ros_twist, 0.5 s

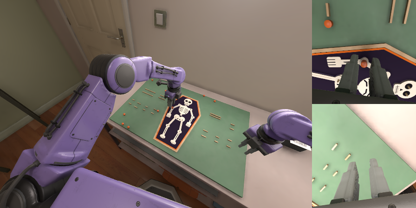R 401 -305 899, -1 1 -100, -78 -63 0, 22. L 593 61 860, 0 0 -100, 93 -37 0, 22. Base. Head 16 50. Camera 125 21 1409, 61 18 -77, 28 -96 0

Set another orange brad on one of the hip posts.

right_twist: {linear: {x: 0.000, y: 0.000, z: 0.000}, angular: {x: 0.00, y: 0.00, z: 0.00}}
right_gripper: {position: 0.022}
left_twist: {linear: {x: -0.074, y: 0.113, z: -0.031}, angular: {x: -0.01, y: 0.00, z: 0.21}}
left_gripper: {position: 0.022}
cmd_vel: {linear: {x: 0.000, y: 0.000}, angular: {z: 0.000}}
head: {pan: 0.00, tilt: 0.00}
